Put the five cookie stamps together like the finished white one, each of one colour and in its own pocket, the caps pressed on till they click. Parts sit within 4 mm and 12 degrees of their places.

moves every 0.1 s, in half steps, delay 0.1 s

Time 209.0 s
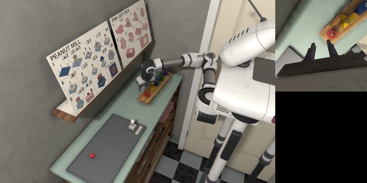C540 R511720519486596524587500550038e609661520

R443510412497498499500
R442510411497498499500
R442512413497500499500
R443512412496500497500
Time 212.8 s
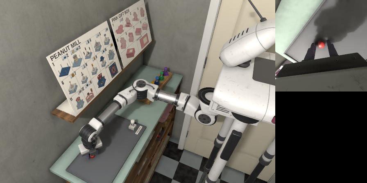C540 R443749412493599513586500551038e509677470

hold
hold
hold
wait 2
R509484513
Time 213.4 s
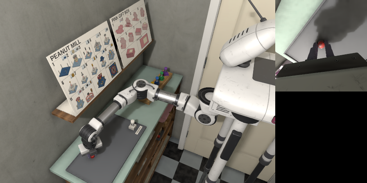C540 R443749412493599513586500551024e509677470

R520470532
R535462556
R546466573e545480575
R554470582
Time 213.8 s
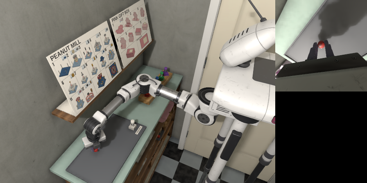C540 R449743421492599513586500551024e513673477

R556470586
R557472588
R558476587
R557478588
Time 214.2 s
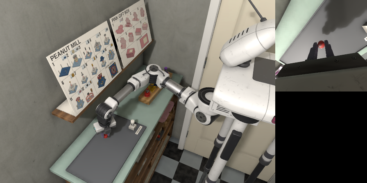C540 R461736440492599513586500551024e526669495

R556478586
R556478586
R557478588
R557480588
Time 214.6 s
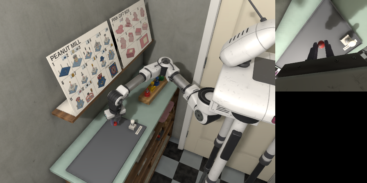C540 R473732459492599513586500551024e544665508

R558480587
R558482587e595498537
R558482589
R558484589
